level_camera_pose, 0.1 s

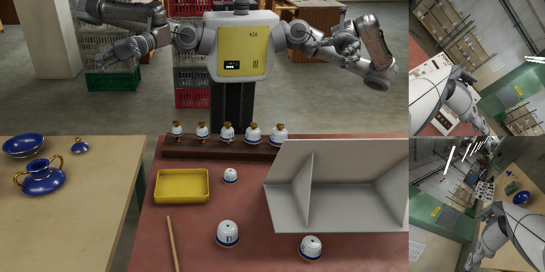R -256 280 894, 5 6 -100, -98 18 -4, 104, tips 9 -10 133, 25 112 135, 7 113 135, -11 113 131. L 355 260 887, -87 3 -50, -50 -4 86, 104, tips 9 10 133, 25 -112 135, 6 -113 135, -11 -113 131. Base. Camera 1505, 0 53 85, 100 1 0
R436570474505506400402518496104t500500500i500500500m500500500r500500500 L589565472413503450450496586104t500500500i500500500m500500500r500500500 B500500500

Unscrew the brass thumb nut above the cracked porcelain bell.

L589565472413503450450495586104 B509479518
